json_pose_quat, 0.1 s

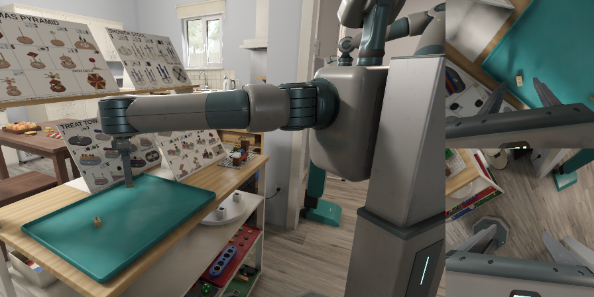R 460 -388 305, 0 0 -100, 0 -100 0, 128. L 578 624 51, 0 0 -100, -100 9 0, 74. Base. Camera -431 671 458, 87 -40 -30, -42 -91 -1
{"right": {"position": [0.460, -0.388, 0.305], "rotation": [0.000, -1.000, 0.000, 0.001], "gripper": 0.128}, "left": {"position": [0.578, 0.624, 0.051], "rotation": [0.001, -0.675, 0.737, 0.000], "gripper": 0.074}, "base": [0.000, 0.000, 0.000]}

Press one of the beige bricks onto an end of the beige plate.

{"left": {"position": [0.578, 0.623, 0.051]}}
